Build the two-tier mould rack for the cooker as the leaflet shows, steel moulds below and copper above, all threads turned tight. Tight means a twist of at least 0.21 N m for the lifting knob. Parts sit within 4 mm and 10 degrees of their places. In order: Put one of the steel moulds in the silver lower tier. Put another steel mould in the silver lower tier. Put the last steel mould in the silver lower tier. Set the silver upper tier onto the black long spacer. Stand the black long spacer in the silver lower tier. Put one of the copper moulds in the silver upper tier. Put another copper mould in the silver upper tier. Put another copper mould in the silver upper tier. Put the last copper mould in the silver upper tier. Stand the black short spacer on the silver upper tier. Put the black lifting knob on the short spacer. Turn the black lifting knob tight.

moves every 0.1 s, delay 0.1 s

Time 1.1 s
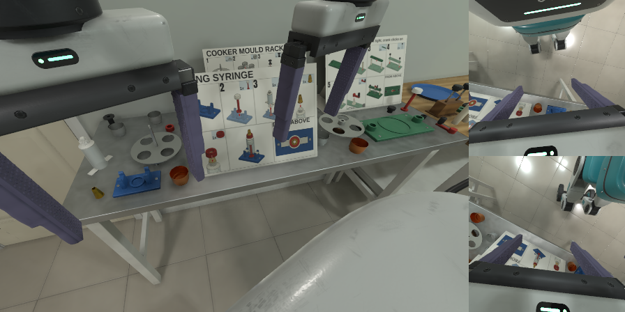C544 R533549321500600500418500443128e604498302 L473548280500600500418500443128e412492238

hold
R500498500 L500498500
R500492500e500492500 L500492500e500492500
R500484500e500483500 L500484500e500483500
R500477500e500478500 L500477500e500478500
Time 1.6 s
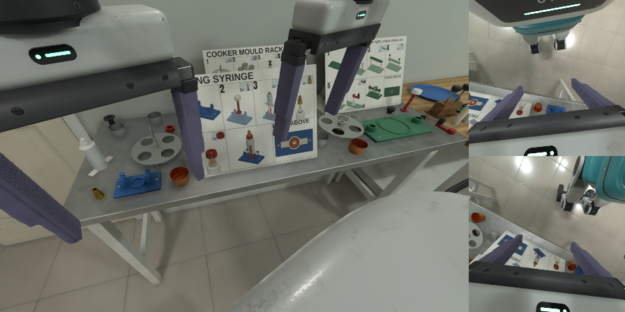C544 R533548321500600500418500443128e604499301 L473548280500600500418500443128e413493237

R500473500e499476499 L500473500e501477500
R500476500e499477499 L500476500e501478500
R500479500e500479500 L500479500e500479500
R500480500e500480500 L500480500e500479500
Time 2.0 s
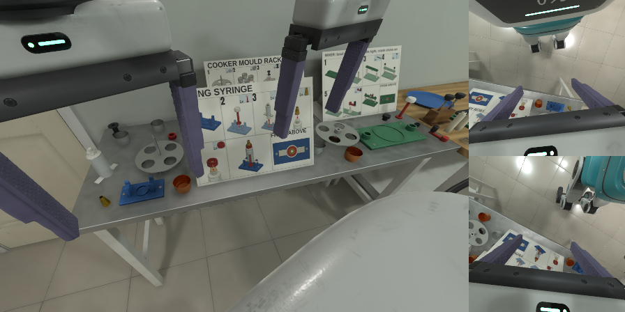C544 R533547321500600500418500443128e604498301 L473546280500600500418500443128e413493237

R500480500e500480500 L500480500e500480500
R500481500e500480500 L500481500e500480500
R500481500e500481500 L500481500e499480500
R500485500e501483501 L500485500e499482501
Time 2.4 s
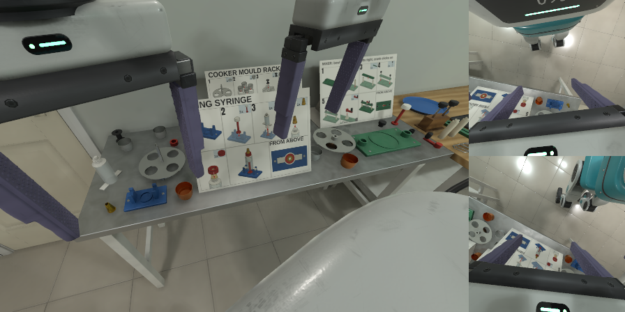C544 R533547321500600500418500443128e604499301 L473547280500600500418500443128e413493237

R500493500e501490501 L500493500e499489501
hold
hold
L500499500
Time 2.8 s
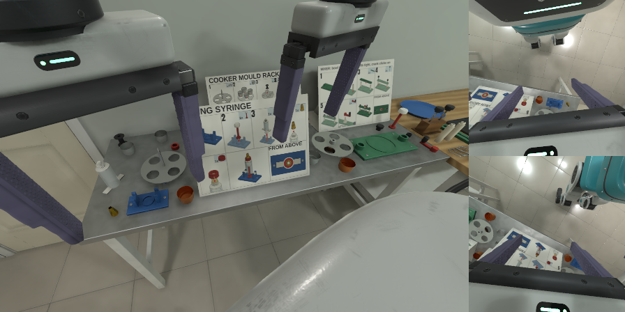C544 R533549321500600500418500443128e604498302 L473548280500600500418500443128e412492238

hold
hold
B502500494
B506500483
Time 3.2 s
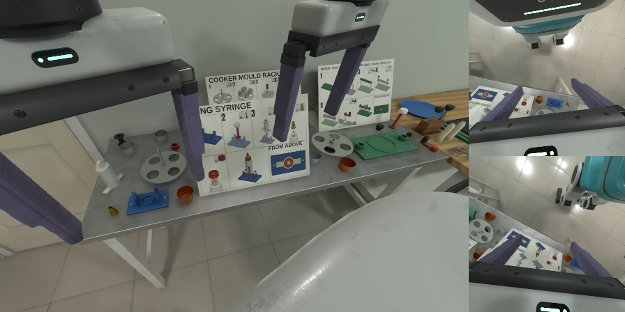C544 R533549321500600500418500443128e604498302 L473548280500600500418500443128e413492237

B511500469
R501500501 B515499455
B519499444
L501500501 B522499436
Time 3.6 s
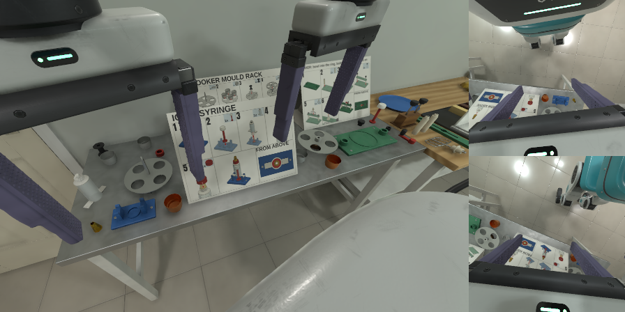C544 R533549321500600500418500443128e603498303 L473548280500600500418500443128e413492234

R501500500 B523499430
B524498427
L501500500 B525498427
B524498430
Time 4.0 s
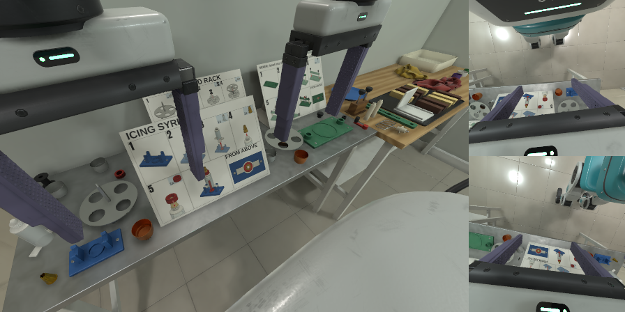C544 R534549321500600500418500443128e603499303 L474548280500600500418500443128e413492234

B521499436
B518499444
R500500499 B515499455
B511500468
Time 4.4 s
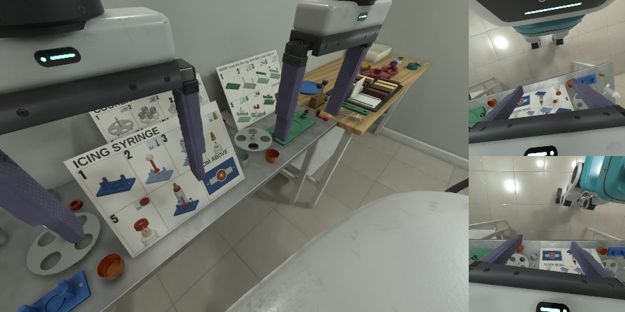C544 R534549321500600500418500443128e603499302 L474548280500600500418500443128e413492235

R499500500 B506500483
L499500498 B504500498
R499499499 B511500515
B524501533
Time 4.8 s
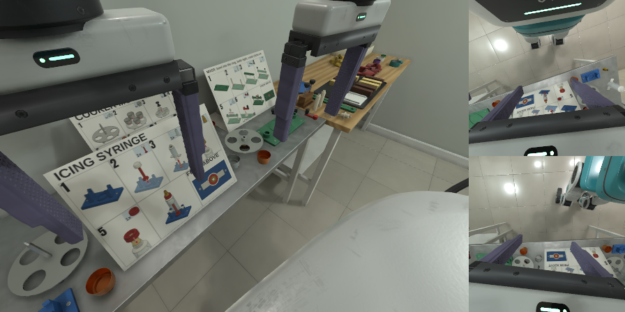C544 R533549321500600500418500443128e605498301 L473548280500600500418500443128e413492238

R497501503 B537502549
L496501503 B546502559
R498500501 B551502564
B550503564
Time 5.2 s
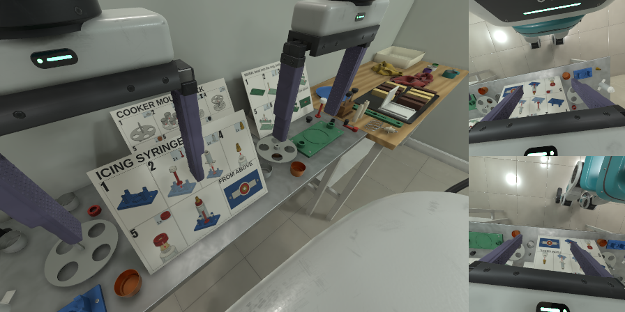C544 R533549321500600500418500443128e608498297 L473548280500600500418500443128e415492237

R499500500 B545503559
B536502548
B525501533
R503499498 B511500516
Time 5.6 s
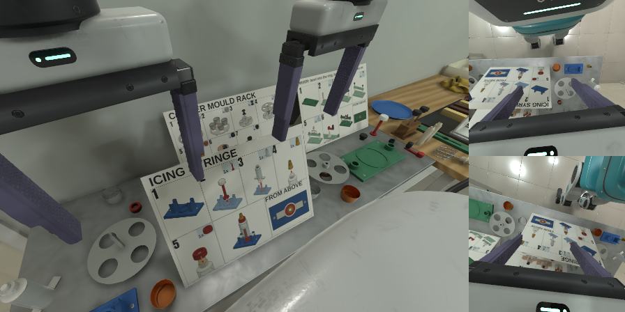C544 R533549321500600500418500443128e606497299 L473548280501600500418500443128e414492237

L503499499
R503500498
hold
hold
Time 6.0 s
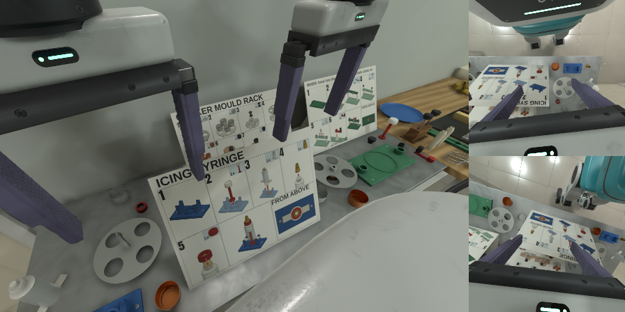C544 R533549321500600500418500443128e603498302 L474548280500600500418500443128e412492238

hold
hold
R512503505500505500460 L496503504499495500460
R524507511500510500460 L490506509499490499460
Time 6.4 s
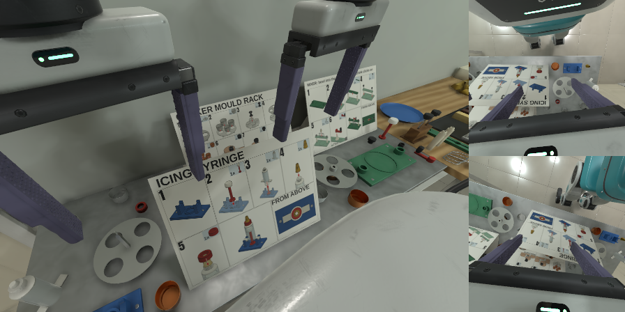C544 R534549321500600500417500444128e604498302 L473548280500600500419500442128e413492238

R533511516500514500460e521533498 L486510513498486498460
R538514519500517500500e521534494 L484511515498484498500
R536516518500517499460e519532493 L484511515498484498461
R533517516500516499474e514533496 L486510514499485498500
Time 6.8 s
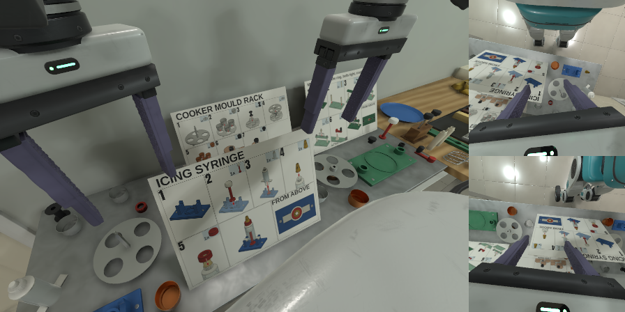C544 R548554328499600500407499463088e612511301 L467552286503600497433500426088e410495238

R528516513500514499500e510532498 L487509512499487498500
R521515511501512499500e509514491 L489508510499489499500
R518514509501510498500e510490480 L490506509499490499500
R519514508500510498500e509478475 L490506509499490498500
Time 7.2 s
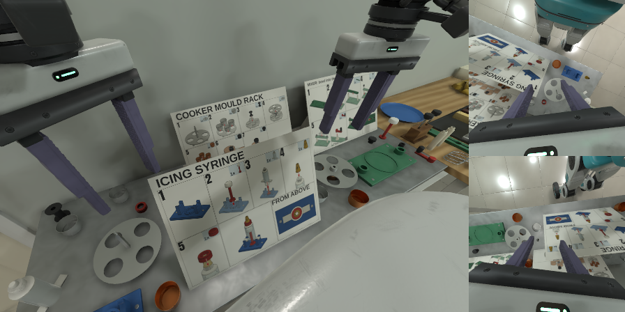C544 R559561334499600500402499482067e618524298 L462556291506600496448500414067e408498238

R521518511500513499500e508480475 L488509512499487498500
R524524514500517500500 L486512515499484498500
R525529514501519500500 L485513517499483497500
R523530513501519500500 L484514517500482497500
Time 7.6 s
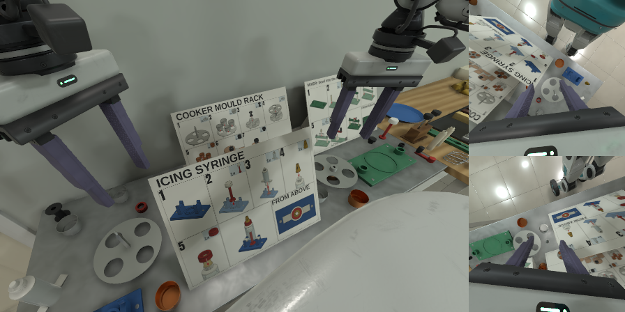C544 R568570339500600499400500504067e621516288 L456560296511599496467500405067e406500238

R520531511501518500500 L484515517500482497500
R516532510500518500500 L485516517500482497500
R513533509500519499500 L486517517500482497500
R511534507501519499500 L486517517500482497500
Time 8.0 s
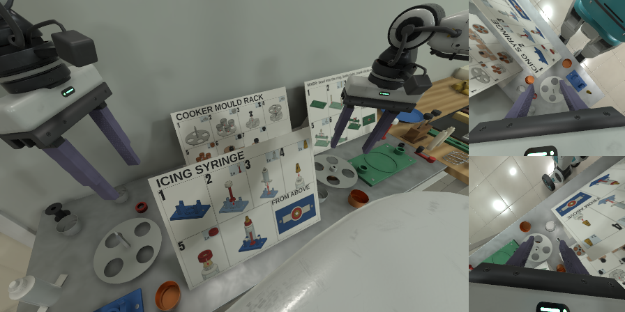C544 R577584344500600499405500532067e622513284 L450567304517599499494500400067e403505239

R507534505501518500500 L487518517501482497500
R504533504500518500500 L489518517501482497500e496507500
R501534503500518500500 L490519518501482497500
R498534501501519500500 L492519519501482497500
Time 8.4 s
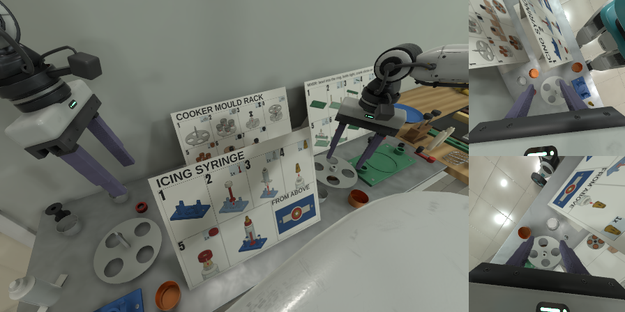C544 R579600346500600499418500557067e621514286 L444575311521598504522500402067e401509239

R494533498501519500500 L494520519502482497500
R492532497500518500500 L495520519502482497500
R488532495500518500500 L495520520502482497500
R485530494500518500500 L497520521502482497500
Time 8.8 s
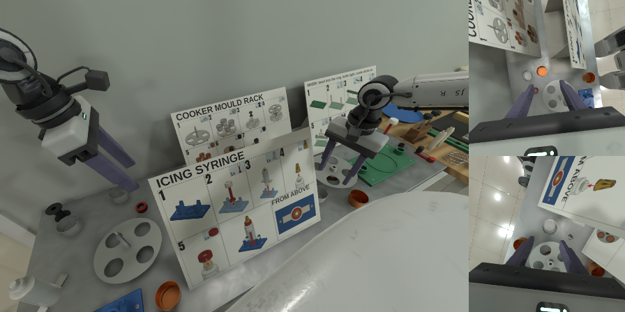C544 R577614345500600500437500578067e620517291 L442584320523597512548500412067e400514241

R486524493500515500500 L498520520502482498500
R488517494501511500500 L499520520503482498500
R493509496501506500500 L499520520503482498500
L499520520503482498500
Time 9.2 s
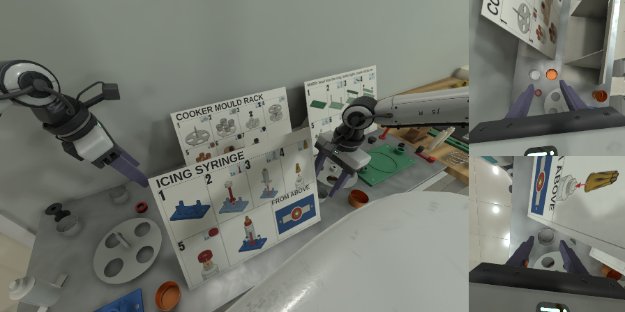C544 R571624342500600500454500589067e619522295 L441593329522595521570500428067e402518243

R500500500 L500520520503482498500
L500520520503482498500e508505508
L500520520504482498500e509504509
L500521520504482499500e510505509
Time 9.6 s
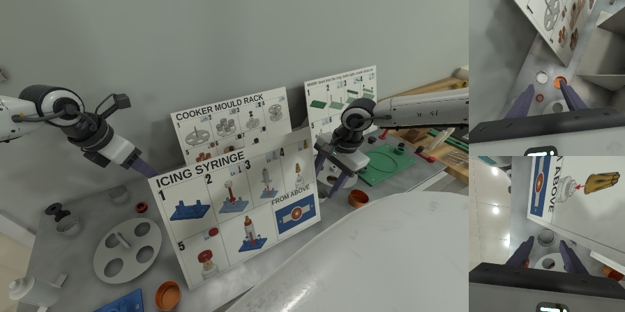C544 R571624342500600500455500589067e619522296 L440602337518594531587500450067e405521247

L499522518503482499500e511507510
L499522517503482499500e513506511
L500524516504484499500
L500527515504486500500
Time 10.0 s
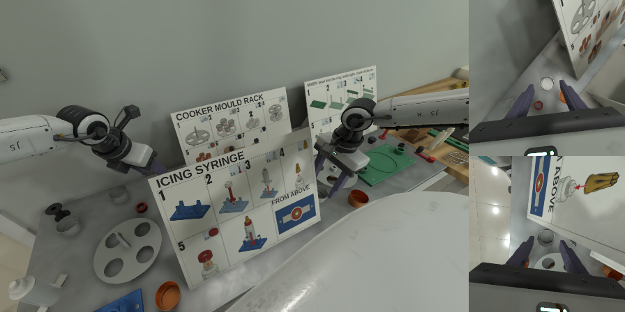C544 R571624342500600500455500589067e619522296 L440612345510592539597500475067e410524252

L500528511502490500500
L500525507
L499516503
hold
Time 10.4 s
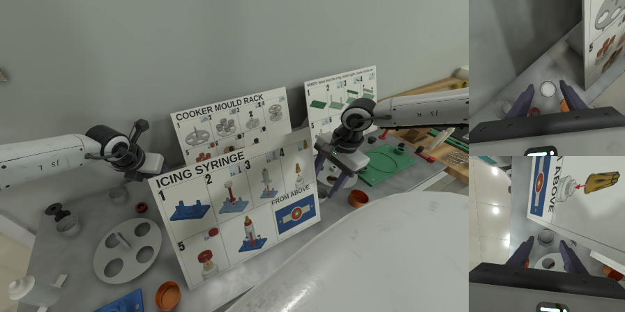C544 R571624342500600500455500589067e619522296 L440623349506591541599500486067e415530256

R500500500 L500500500
hold
R500501500 L500501500
R500510499 L501509500
R501520499 L501520500
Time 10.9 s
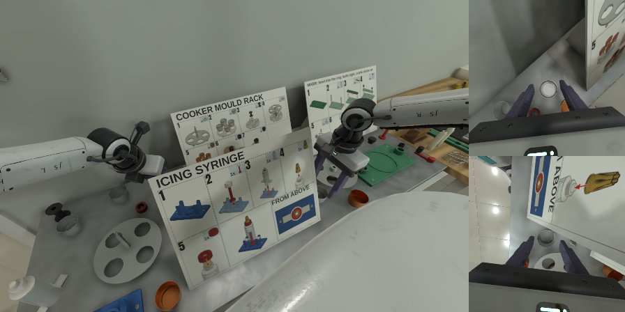C544 R571625342500600500455500589067e619522296 L440624350506591542599500486067e415532256

R500524500 L501525500
R500522500 L500522500
R500513499 L500513500
R500504500 L500505500
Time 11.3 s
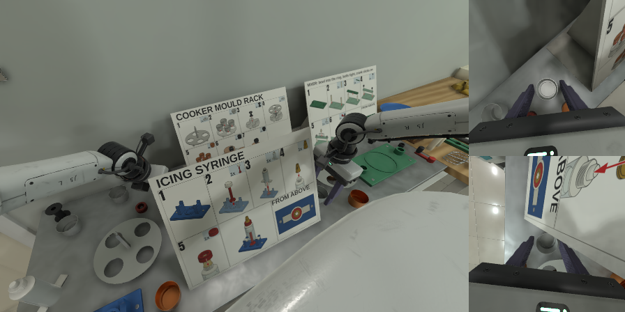C544 R571634342500600500454500589067e618526299 L441633349506591542599500486067e417538257

hold
R500500500500500500478 L500500500500500500478
hold
L500500500
hold
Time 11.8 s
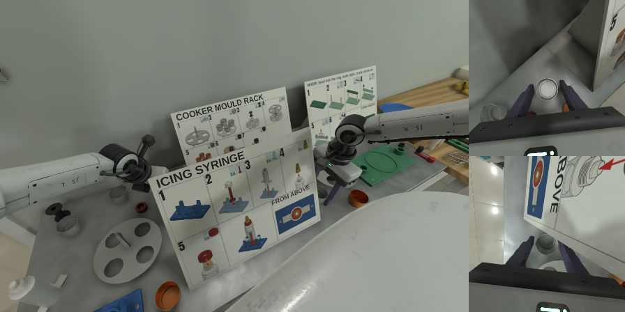C544 R571635342500600500455500589067e618526299 L441634350506591542599500486059e417539257

hold
hold
hold
L500500500500500500490
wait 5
R502487500 L500489499
R504472499 L499476496
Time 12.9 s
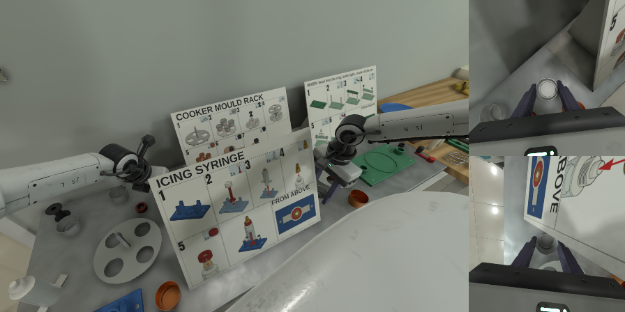C544 R571634342500600500455500589054e618526299 L441634349506591542599500486052e417539257

R511461496e507477479 L496467486500501500500
R516456491 L494466475500502500500
R510453485 L493468466500503500500
R500453481 L492474460499503500500e477463473
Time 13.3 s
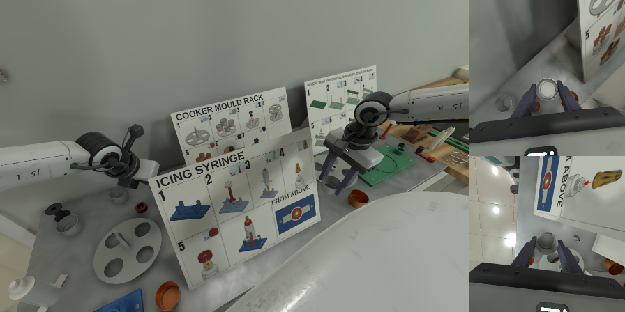C544 R576617339500600501455499589054e620517290 L439620342506590543599501484052e410527253

R486458477 L491482456499503499500
R474464476 L491490455499503499500e474482468
R464470478 L491501456499503500500e472497469
R458475481 L491512460499502500500e472511472
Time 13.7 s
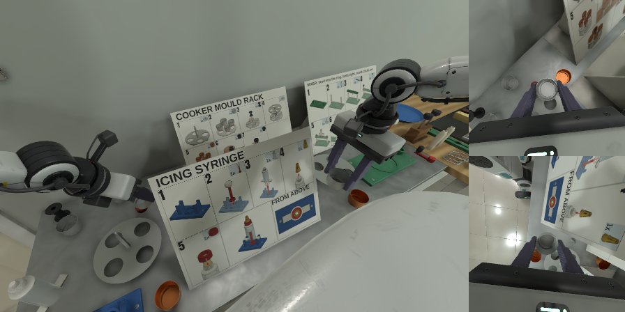C544 R568598330500600501455499589054e621508281 L435613323508590542598500480052e400513240

R454480484 L495519474499502500500e481516483
R453484486 L498519489
R460490489 L500512497
R467493492
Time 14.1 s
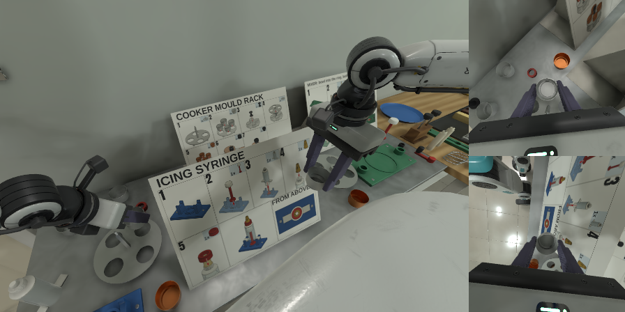C544 R549590323501600501454500589054e619516292 L433620314509591541597500478052e392519232

R471494493
R469494491e461578547
R464494488e448562546
R458494484e445529542
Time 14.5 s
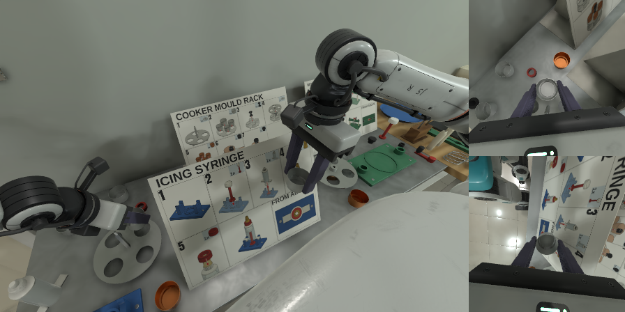C544 R535587319499600500455500589054e609544311 L433620314509591541598501478052e392519233

R454496480e444507537
R453497477e444496531
R453499475e446489525
R456500475e451483519
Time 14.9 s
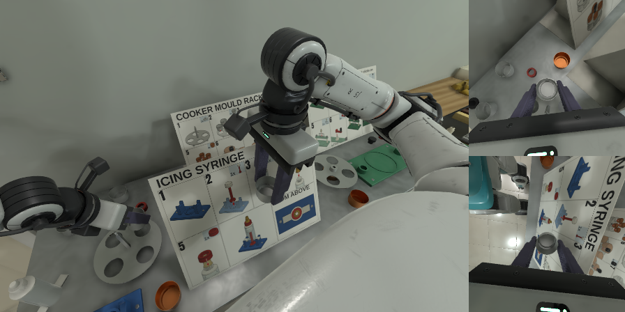C544 R516586310501600501454500589054e583551328 L433620314509591541597500478052e392519233

R465501479e464484513
R476500485e476488507 L500500500
R488500493e491495503
Re499497500
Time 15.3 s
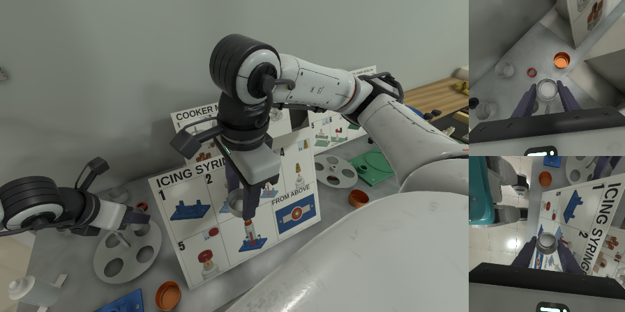C544 R503586302501600501454500589054e566544334 L433620314509591541597500478052e392519233

R500500500
hold
hold
L500501500
L500509500e496512499
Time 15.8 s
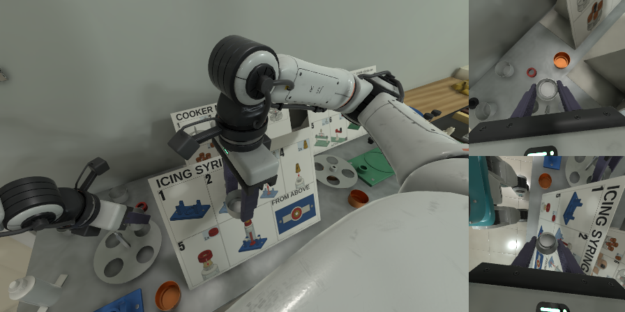C544 R502586302500600500455500589054e566544334 L433620314509591541597500478052e392519233

L499518499e494522499
L499521500e495521499
L499519500e499515502
L500515500e500509502
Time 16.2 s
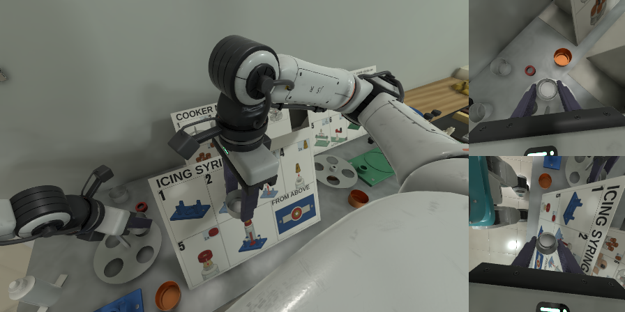C544 R503586302500600500455500589054e566544334 L433627313509591541598500478052e391526233

L500511500500500500511e501507503
L500506500e501503502
L500502500
hold
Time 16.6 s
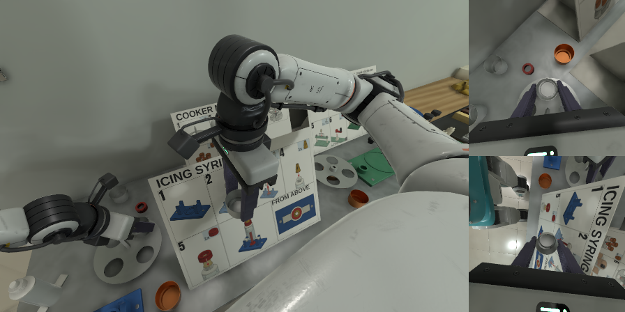C544 R502586302500600500455500589054e566544334 L433632314509591541597500478052e391529234

hold
hold
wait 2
R488501493e487493503 L500486500
R474502484e470483505 L497473500
